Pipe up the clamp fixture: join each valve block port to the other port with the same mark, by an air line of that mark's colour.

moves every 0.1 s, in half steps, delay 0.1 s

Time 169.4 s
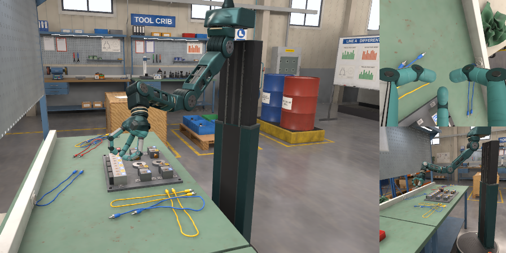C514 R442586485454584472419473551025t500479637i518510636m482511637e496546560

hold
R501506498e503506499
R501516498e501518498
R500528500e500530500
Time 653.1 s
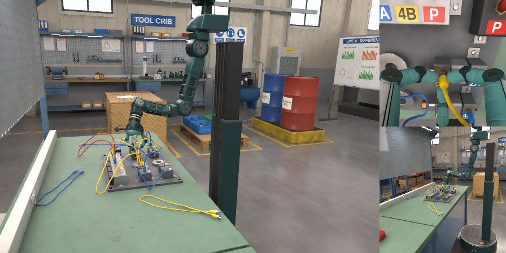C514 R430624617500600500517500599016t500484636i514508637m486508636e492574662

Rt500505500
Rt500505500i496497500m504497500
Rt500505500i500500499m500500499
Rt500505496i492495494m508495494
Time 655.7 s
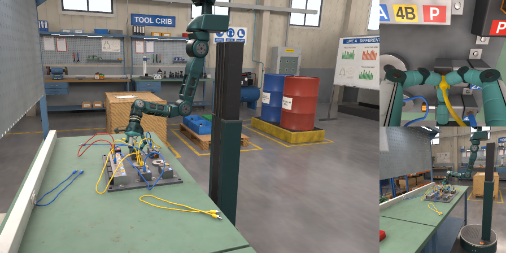C514 R430626617500600500517500599008t500489635i511507635m489506635e492574662

R498500499
hold
Rt500517485i476486476m524486476
hold
Rt500512490i482489485m518490485
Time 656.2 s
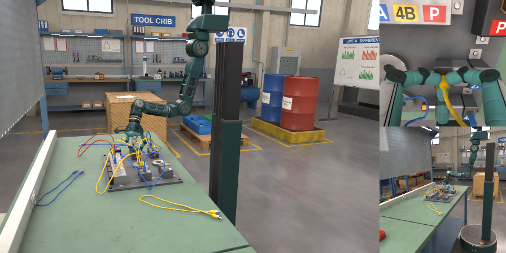C514 R430625617501600500517500599008t500489636i511507636m489506636e492573662

Rt500504497i494496496m506496496
Rt500499500i500500501m500500501
Rt500498500i501501500m499501500
R500502500t500498500i502501500m498501500
Rt500498500i502501500m498501500
Rt500493500i506503500m495503500
Rt500493500m495503500
Ri503502500
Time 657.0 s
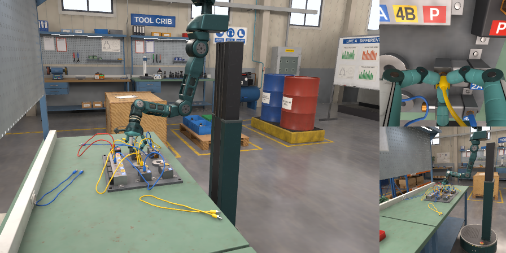C514 R429626617500600500517500599015t500485636i515508636m486508636e492573662

hold
R501494498
R502466494
R504434489499500502500
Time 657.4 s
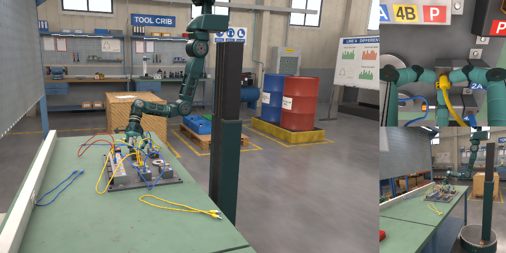C514 R430625617501600500517500599024t500480636i518510636m482510636e492573662

R503404491501500504500
R500386500503500505500
R492384523504500508500
R482396549505500510500
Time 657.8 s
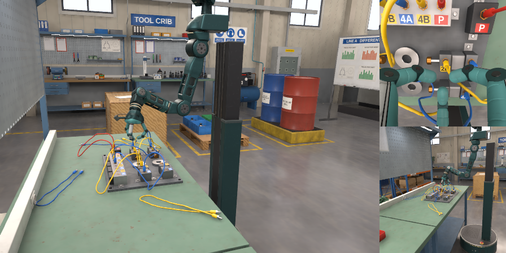C514 R430606615497600500517500599024t500480636i518510636m482510636e489573660

R473414575508500513500
R467434594509500518500
R465450606510502520500
R464462610512502521500
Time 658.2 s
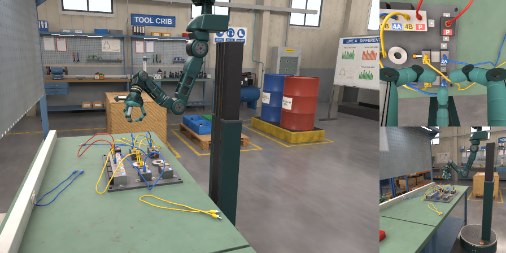C514 R424586630486599505517498599024t500480636i518510636m482510636e483571661

R463472612514502521500
R462480614514502521500
R466488617515500520500
R468496616515498518500
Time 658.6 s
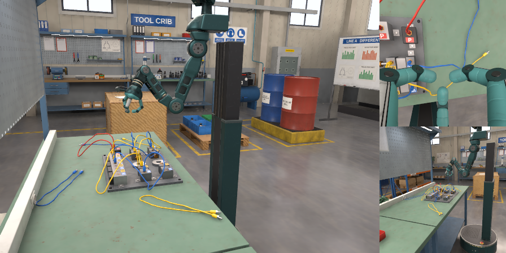C514 R415579655470595513519493598024t500480636i518510636m482510636e482571668

R468502616516498514500
R469506618517498512500
R472510617518496508500
R474512618517494506500
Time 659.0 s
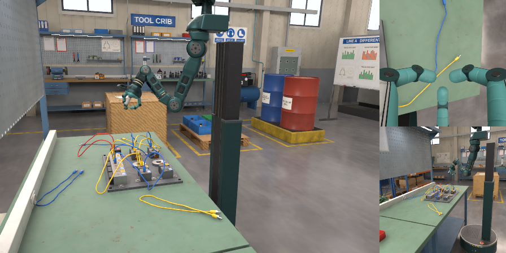C514 R408579681459589522519484597024t500480636i518510636m482510636e481571676

R476512618513496504500
R479514615512496502500
R483512591
R488508563504498499500
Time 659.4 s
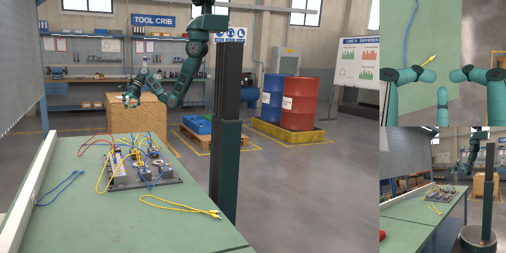C514 R402582707456585530516475596024t500480636i518510636m482510636e478568685

R494502530
hold
R501500498
hold
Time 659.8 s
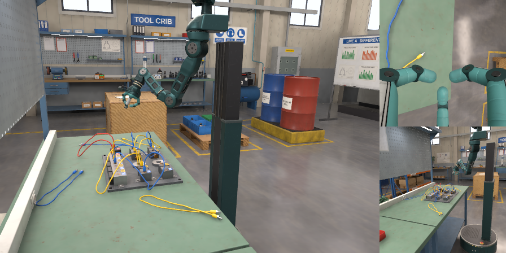C514 R400583716455584531515473595024t500480636i518510636m482510636e476567689

hold
R500506500e501508498
R500518500e501520498
R500528500e500530500
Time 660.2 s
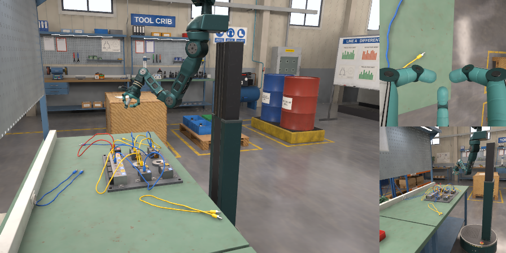C514 R400583716455584531515473595024t500480636i518510636m482510636e476567689

R500538500e501538498
R500546500e505542497
R500550500e505542497
R500544500e503542499
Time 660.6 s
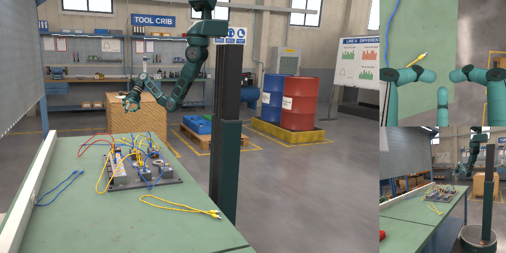C514 R400592716455584531515473595024t500480636i518510636m482510636e477575689

R500538500e500542500
R500538500e500542500
R500540500e500542500
R500542500e503542499
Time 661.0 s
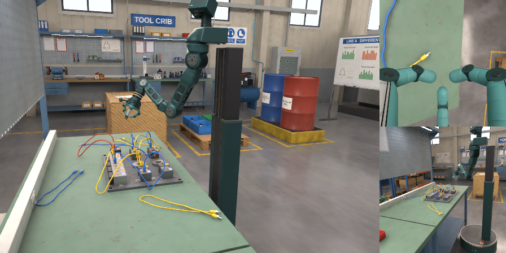C514 R400601716455584531515473595024t500480636i518510636m482510636e477584688

R500542500e503542499
R500538500e500540500
R500538500e500540500
R500540500e501540498
